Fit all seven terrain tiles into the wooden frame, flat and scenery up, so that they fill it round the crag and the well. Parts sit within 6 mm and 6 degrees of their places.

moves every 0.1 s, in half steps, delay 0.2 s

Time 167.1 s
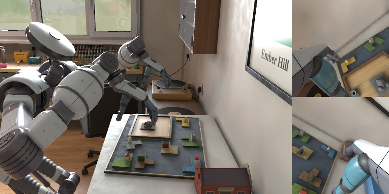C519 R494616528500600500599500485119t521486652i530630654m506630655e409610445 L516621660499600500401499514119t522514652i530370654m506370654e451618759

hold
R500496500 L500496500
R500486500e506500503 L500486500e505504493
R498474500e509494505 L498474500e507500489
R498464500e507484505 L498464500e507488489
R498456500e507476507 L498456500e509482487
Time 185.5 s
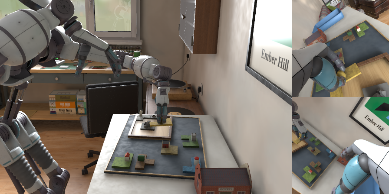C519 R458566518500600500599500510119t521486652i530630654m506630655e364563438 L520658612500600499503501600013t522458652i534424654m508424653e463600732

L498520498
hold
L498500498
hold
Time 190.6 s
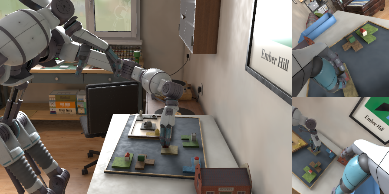C519 R458566518500600500599500510119t521486652i530630654m506630655e363563438 L528668576499600501511499599019t522462653i534423655m509422654e478608697

L500506500t501483495i499507498m499508497
Lt502477493i498511497m499510496
Li499509497
Lt502478493i499510497m500511496
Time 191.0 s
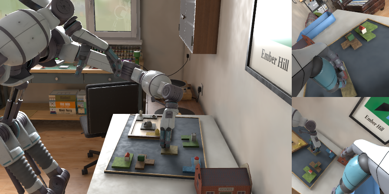C519 R458566518500600500599500510119t521486652i530630654m506630655e363563438 L527670576500600501512499599016t522461653i533424654m509424654e477608697

L500498500
L500482502
L497460506500506500500t502479493i498509497e507478509
L484430524500524500500e508464517
L471414547500546500500t502481494m499510495e506460523
L459428568500568500500i499508497e502470524
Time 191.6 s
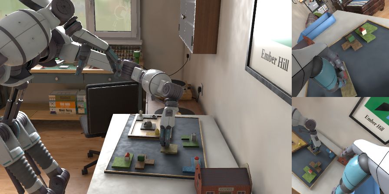C519 R458566518500600500599500510119t521486652i530630654m506630655e363563438 L527664577500600501515499599016t522461653i533424654m510424655e478605699

L450458581500582502500m499510496e500482518
L446484586500586504500e499490512
L447494588500588504500e499488510
L445500588502588504500e501488508
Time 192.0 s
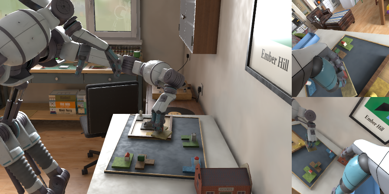C519 R458566518500600500599500510119t521486652i530630654m506630655e363563438 L517652592501600499561500579016t522461653i533424654m510424654e478600705

L446500586502588504500e501488508
L448506584504586502500e501486510
L452512577504580502500e506466516
L464534558504560504500e507464511
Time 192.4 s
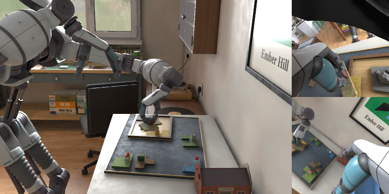C519 R458566518500600500599500510119t521486652i530630654m506630655e363563438 L506652610499600498596501527016t522461653i534424654m510424655e477598708

L479554534504536504500e506472503
L489552515502516502500e504488498
L498534504
L500518502
